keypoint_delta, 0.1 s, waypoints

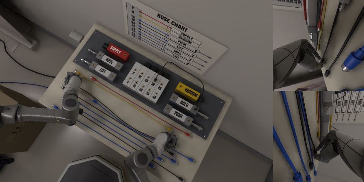R 186 1070 -15, 75 63 -21, 30 -4 95, 5, tips 16 35 134, 17 65 135, 7 47 80, -11 44 71. L -363 1068 318, -65 63 42, -52 4 -85, 5, tips 16 -35 134, 17 -66 136, 7 -47 80, -11 -43 71. Base. Camera 1087, 0 97 23, 100 0 0

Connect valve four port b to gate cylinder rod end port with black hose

R501505499497504497500503505t500500500i500500500m500500500r499500500 L499507499504503504499503496t500499499i500500500m500500500r500500500 B500500500
